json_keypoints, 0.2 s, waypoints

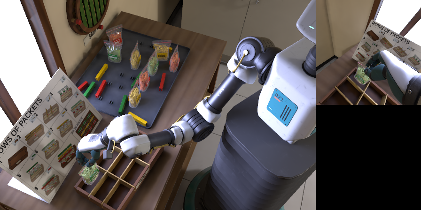R 608 -298 983, 28 12 -95, 66 -75 9, 0, tips 18 45 122, 21 59 123, 4 54 120, -10 40 67, -22 39 60. Base. Camera 709 249 2044, -34 -47 -82, -82 58 0
{"arm": {"points": [575.1, -312.5, 1097.4, 601.5, -290.1, 982.1, 614.7, -305.1, 984.0], "thumb": [17.5, 45.2, 122.3], "index": [21.2, 59.4, 123.1], "middle": [4.0, 54.3, 119.6], "ring": [-9.7, 40.5, 66.5], "little": [-21.6, 38.9, 59.9]}, "base": [0.0, 0.0, 0.000]}

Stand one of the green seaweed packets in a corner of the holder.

{"arm": {"points": [576.5, -311.3, 1067.1, 602.1, -289.1, 951.6, 615.1, -304.2, 953.3], "thumb": [17.3, 63.7, 113.0], "index": [20.8, 50.9, 120.0], "middle": [4.7, 46.7, 115.0], "ring": [-9.8, 39.8, 66.2], "little": [-20.6, 39.1, 59.1]}}
